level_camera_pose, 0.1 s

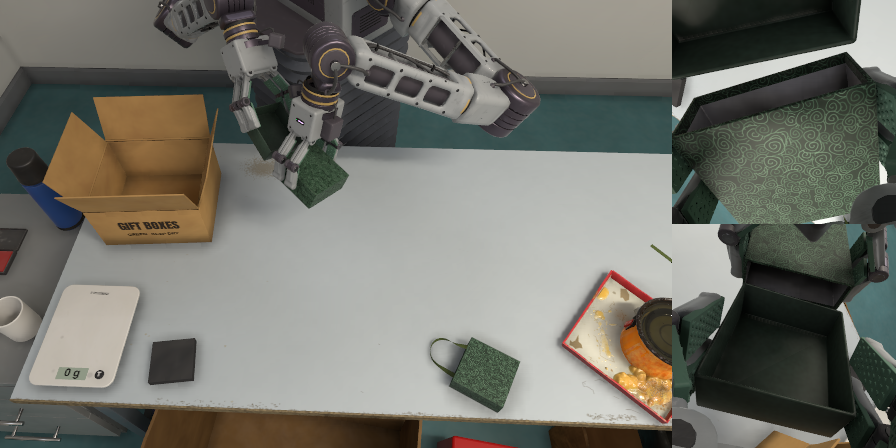R -132 649 700, 30 70 -65, -68 -32 -66, 88. L -65 694 612, -21 95 -21, 62 30 73, 97. Camera 968, -1 82 57, 100 1 0
R467662425530570435432468434088 L484673403479595479562530573097

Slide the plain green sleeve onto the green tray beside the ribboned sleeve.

R468661424530569434431468435084 L484673403478595479562530573092
